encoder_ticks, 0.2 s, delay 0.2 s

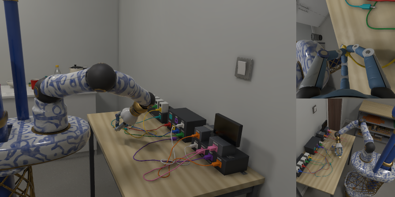R joints 66 70 68 114 -29 63 78, 373 40 74, -36 61 -71, 35 -62 -71, 7, tips 0 -7 142, 14 3 145, -14 4 145. Torso joints 513. Base. Camera 59 -1050 547, 38 88 -27, 92 -39 4
2795,2849,2822,3345,1722,2770,2933,7,0,-7,142,14,3,145,-14,4,145,513,0,0,2048

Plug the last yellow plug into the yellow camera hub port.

2881,2811,2804,3414,1791,2484,3118,0,0,-4,140,-3,0,137,3,0,137,513,0,0,2048
